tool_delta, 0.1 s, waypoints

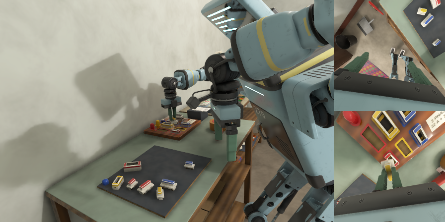R -1 414 1174, 1 100 0, 89 -1 45, 14. L 132 273 517, 0 100 0, -2 0 100, 110. Base. Camera 539, -3 30 95, 100 9 0

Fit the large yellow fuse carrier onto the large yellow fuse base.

R571509501500501473486 L500500499500500500500 B500500500
